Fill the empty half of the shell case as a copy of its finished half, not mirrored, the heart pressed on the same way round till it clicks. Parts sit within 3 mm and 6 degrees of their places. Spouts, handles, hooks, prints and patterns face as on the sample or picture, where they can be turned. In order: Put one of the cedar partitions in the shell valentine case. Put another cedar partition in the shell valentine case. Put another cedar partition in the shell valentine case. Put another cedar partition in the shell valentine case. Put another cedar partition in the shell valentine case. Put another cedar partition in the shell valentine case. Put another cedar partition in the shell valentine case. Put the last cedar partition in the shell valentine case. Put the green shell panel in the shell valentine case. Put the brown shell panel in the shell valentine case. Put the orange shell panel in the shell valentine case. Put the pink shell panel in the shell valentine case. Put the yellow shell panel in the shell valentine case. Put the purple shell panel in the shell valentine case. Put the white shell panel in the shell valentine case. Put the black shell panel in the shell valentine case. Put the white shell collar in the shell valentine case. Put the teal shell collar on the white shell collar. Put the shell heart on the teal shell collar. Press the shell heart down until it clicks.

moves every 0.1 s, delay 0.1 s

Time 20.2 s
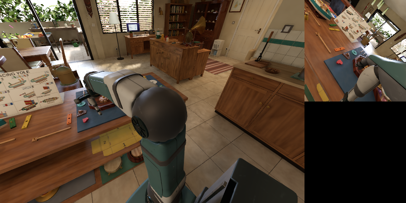C538 R418598368500600500431500573096t515488623i521606624m504606625e500531286

hold
B500500496
B501500484
B501500467
R501500501 B502500450
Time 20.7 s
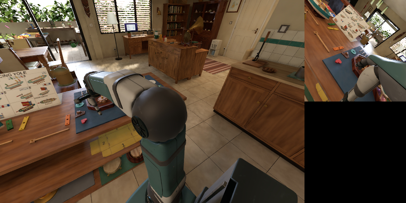C538 R418598368500600500431500573096t515488623i521606624m504606625e500531286

R501500501 B502500439
B503500430
R500500501 B502500426
B503500425
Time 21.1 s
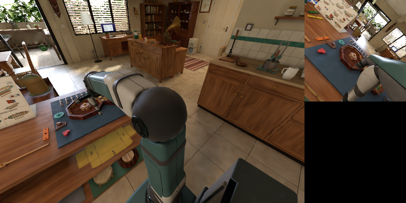C538 R418598368500600500431500573096t515488623i521606624m504606625e500531286

B502500430
B502500437
B502500449
B502500464
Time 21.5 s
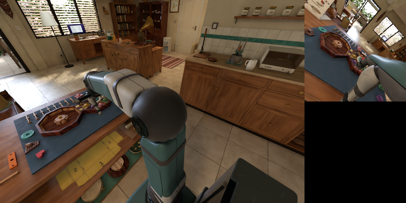C538 R418598368500600500431500573096t515488623i521606624m504606625e500531286

R499500500 B501500482
R500500499 B504500497
R500500499 B514500509
B529500518
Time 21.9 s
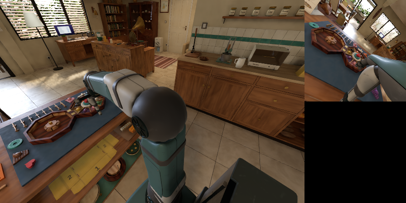C538 R418598368500600500431500573096t515488623i521606624m504606625e500531286

B543501526
R498501501 B554502532
B561502536
B564502536
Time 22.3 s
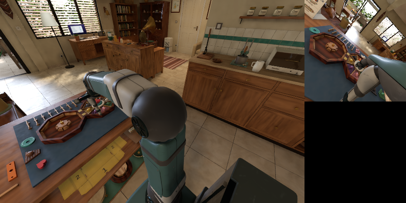C538 R417598368500600500431500573096t515488623i521606624m504606625e502531284

R500500500 B564502536
B558502534
B551502530
B539501523
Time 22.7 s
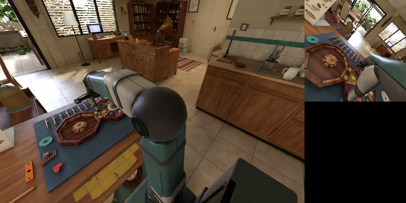C538 R418599368500600500431500573096t515488623i521606624m504606625e502531284

B526501514
B512500506
R502499499
hold
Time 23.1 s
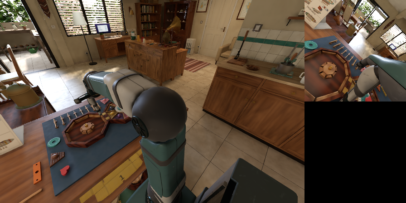C538 R418598368500600500431500573096t515488623i521606624m504606625e500531286

hold
hold
hold
R500497500
R500492500e500492500
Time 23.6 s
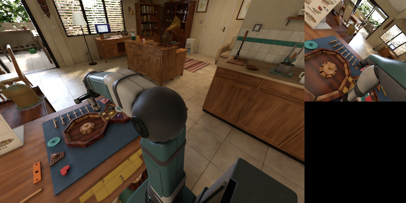C538 R418598368500600500431500573096t515488623i521606624m504606625e500531286

R500486500e500485500
R500481500e500479500
R500478500e500478500
R500473500e500477500
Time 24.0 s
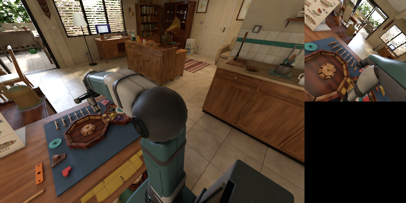C538 R418598368500600500431500573096t515488623i521606624m504606625e500530286

R500472500e501477499
R501475501e500478500
R501478501e500478500
R500478500e500478500
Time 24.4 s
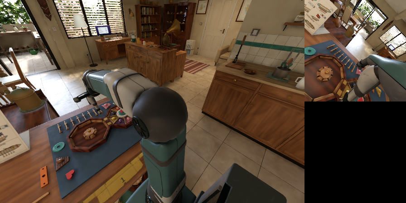C538 R418597368500600500431500573096t515488623i521606624m504606625e500530286

R500479500e500478500
R500478500e500478500
R500478500e500478500
R500478500e500478500
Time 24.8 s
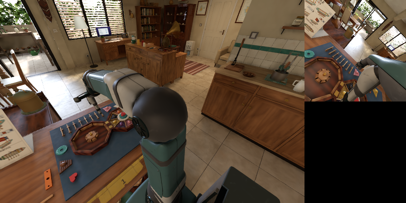C538 R418597368500600500431500573096t515488623i521606624m504606625e500530286

R500479500e500478500
R500478500e500478500
R500478500e500478500
R500478500e500478500
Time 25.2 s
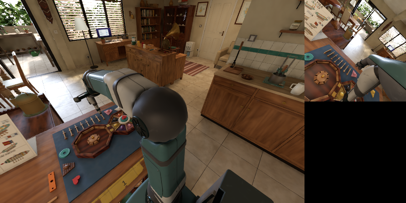C538 R418597368500600500431500573096t515488623i521606624m504606625e500531286

R500479500e500478500
R500479500e500478500
R501479500e500478500
R501478500e500478500
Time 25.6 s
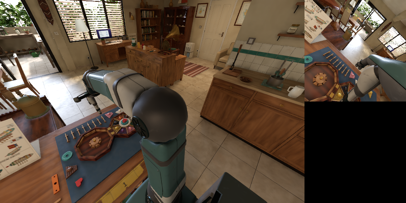C538 R418597368500600500431500573096t515488623i521606624m504606625e500531286

R500479500e500478500
R500482500e499478501
R500487500e499481501
R500493500e499489501
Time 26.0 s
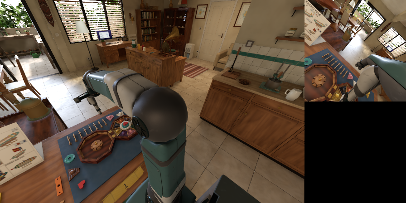C538 R418597368500600500431500573096t515488623i521606624m504606625e500531286

hold
hold
hold
hold
R496499503t500505501i500495501m500494500
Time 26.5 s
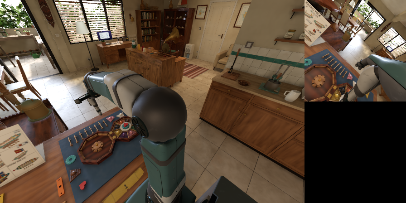C538 R418599368500600500431500573096t515488623i521606624m504606625e500531286

R490500508499500499500t500512501i500488501m500488500
R479506516498499498500i500486501m500488500
R471515521498499498500t500513500i500489500m500488500
R472529520498499499500t500512500i500489500m500488500
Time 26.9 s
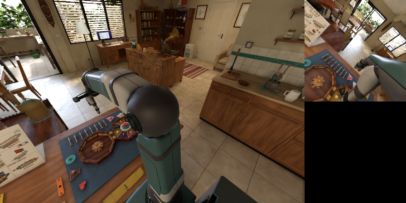C538 R414599371502600499431502572083t515498624i521594626m504596625e496532291

R480540515499500499500t500513500i500489500m500488500
R491548507t500513500i500489500m500488500
R497552502500500500500t500512500i500489500m500488500
R500554500t500510500i500488500m500488500
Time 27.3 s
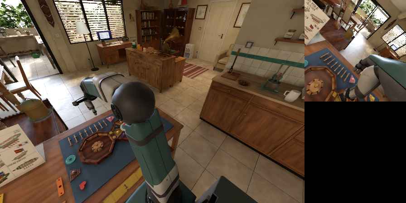C538 R405614378503600496430505572055t515512624i521581626m504582625e486536301

R500554500t500509500i500494500m500495500
R501555500t500502500i500495500m500495500
R501553500t500503500
R501548500i500496499
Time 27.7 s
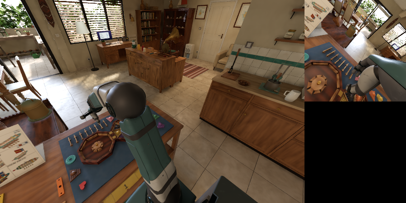C538 R405637378503600496430505572034t515523624i521571626m504572625e480539307

R500540500t501511498i500491498m500496499
R500526500t500503499i500498499m500498499
R500514500t500499500i500502501m499500500
Ri500505501m500501500
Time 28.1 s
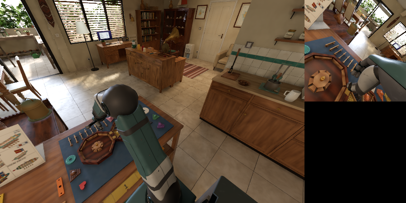C538 R405653378503600496430505572023t516529623i521564624m504568625e474544312

Rm500501501
R500500500
hold
Rt508506501i500493500m500493500
Rt518521498i500483497m501480491
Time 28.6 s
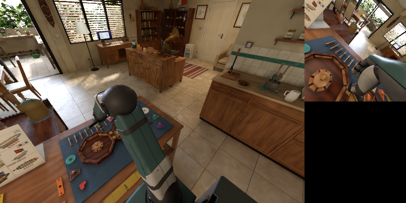C538 R405655378503600497430505572030t515524624i521569625m504569626e474545313

Rt518520497i500483496m501479489
Rt515515496i499483494m501480488
Rt512506497m500483486
Rt510502498m501484485
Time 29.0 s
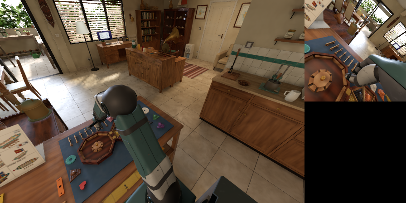C538 R405655378503600497430505572000t535544622i521549621m504545614e474545313

Rt509501498i500498500m500486484
Rt509501497m500489484
Rt508500498m500494487
Rm500497490
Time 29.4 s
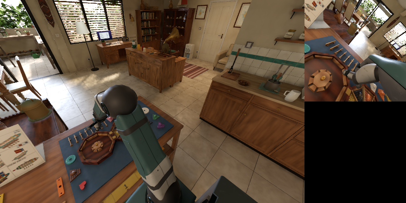C538 R405655378503600497430505572000t546545619i520546620m505529597e474545313

Rm500500492
Rm500501493
Rm500502493
Rm500502494
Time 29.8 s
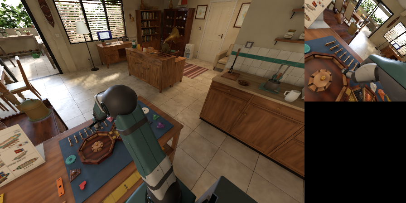C538 R405655378503600497430505572000t551545618i520546620m505527583e474545313

R500500500501498498500m500503494
R498500501501493496500m500503494
R495499502503484489500m500503494
R492499505504474483500m500504494
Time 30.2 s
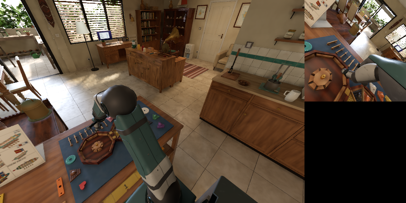C538 R405655378508600498426507567000t551545618i520546620m505531575e473545313

R488498507505464478500m500504495
R485497509505457476500m500504495
R483495511504453476500m500504495
R482495513502452477500m500505495
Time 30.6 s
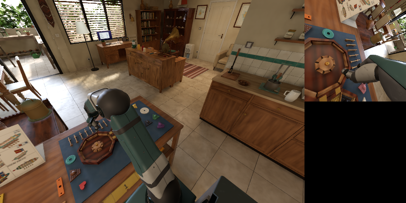C538 R401653382534592516407530523000t551545618i520546620m505536568e467550317

R479495514501451479500
R477496515499450481500
R475497515497450483500
R474501515496451485500
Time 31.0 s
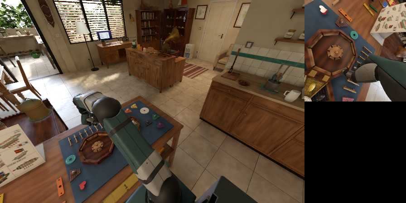C538 R394651388540582541422554469000t551545618i520546620m505540564e456563323

R476513513495458488500
R481525510495467491500
R488534507497480495500
R494534503499490498500
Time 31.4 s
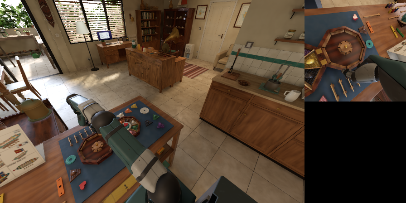C538 R383658394524580555467560427000t551545618i520546620m505540564e446586330

R498525501
R499514500500499500500
R500506500
R500502500
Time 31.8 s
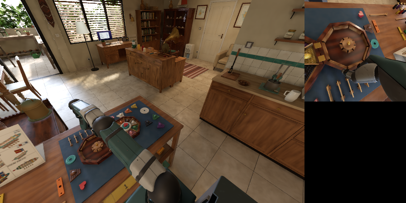C538 R382667394522580556472560425000t551545618i520546620m505540564e443595332

hold
hold
R499500500501503501500
R498500499501508501500
R495500496502519503500
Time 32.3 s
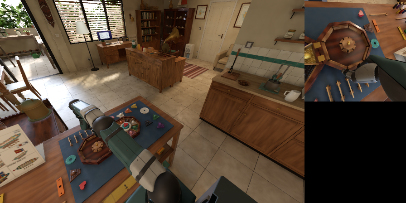C538 R382667394522580556471560425000t551545618i520546620m505540564e443595332

R491501493503530505500
R487501491503540507500
R484502489502546508500
R481502489501548510500
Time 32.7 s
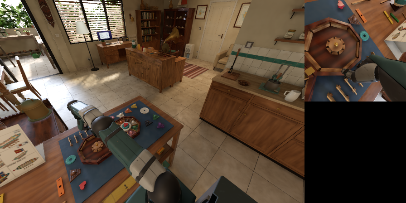C538 R379667392537580547441560445000t551545618i520546620m505540564e442594331

R479503489500549511500
R477502489499549512500
R474503490497548513500
R472502491496548514500
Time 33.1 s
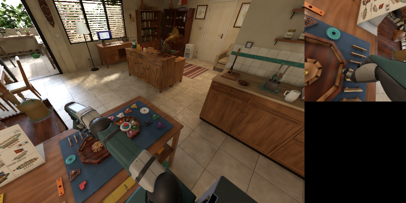C538 R371669386547587516413548497000t551545618i520546620m505540564e441594329

R471502492495548515500
R471500494494546515500
R472500496493544515500
R477502498493535513500
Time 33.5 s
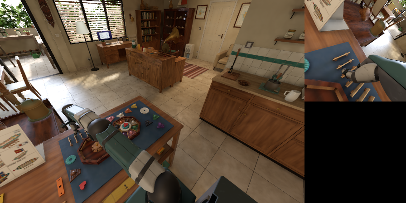C538 R361670382532594486418535546000t551545618i520546620m505540564e440595327

R483505499495525510500
R491512499497514506500
R496519500
R499518500
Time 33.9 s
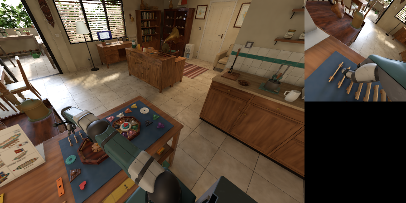C538 R351671380506595469441528576000t551545618i520546620m505540564e439597327

R500512501
R501505500
R501502500
hold
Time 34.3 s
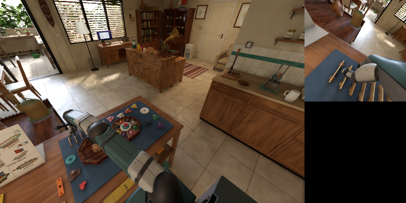C538 R350678380505595469443528577000t551545618i520546620m505540564e438600327

hold
R500503501t500499500
R500507501
R501513501
R500516501t500501500
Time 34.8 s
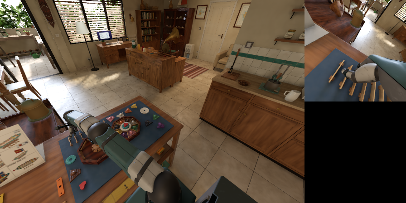C538 R350679381505595469443528577000t551544618i520546620m505540564e438601327

R500518501
R500518501
R500515500t500499500
R500511500
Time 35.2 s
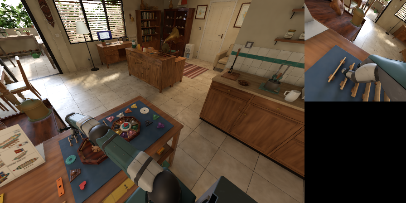C538 R350686381505595469443528577000t551545618i520546620m505540564e438606328

R499507499
R499505499t500501500
R498502498
R498500497
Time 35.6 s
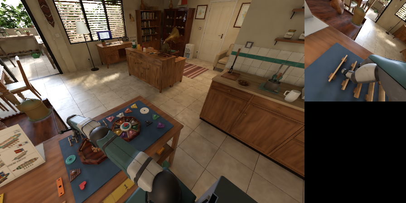C538 R350689381505595469443528577000t551544618i520546620m505540564e437609328

Rt500499500
hold
Ri500499499
R499500499500499500500t500500499
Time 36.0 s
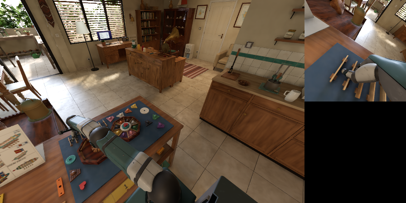C538 R350690380505595469443528577000t551544618i520546620m505540564e437609327

hold
Rt500502500
Rt500502500
Rt495505500
